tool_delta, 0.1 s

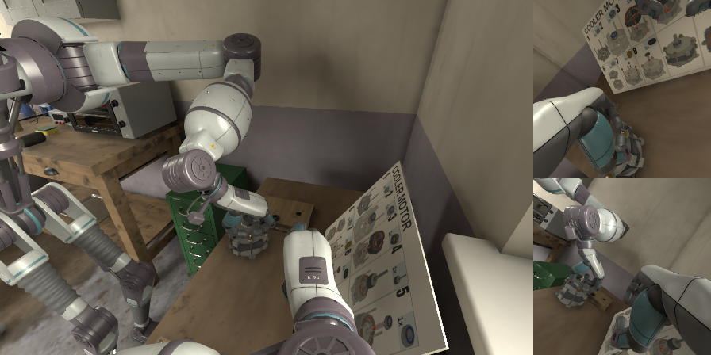R 47 365 294, 7 82 56, 10 -57 82, 19, tips 24 31 133, 25 86 135, 8 54 93. L -62 458 480, -5 99 15, -96 -1 -27, 4, tips 24 -40 133, 27 -75 135, 9 -54 87. Base. Camera 535, -2 51 86, 100 4 0

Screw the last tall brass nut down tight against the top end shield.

R501500501t500499500i500500500m500501500 L500503500491498439496t500495500i500504500m499500506 B500500500
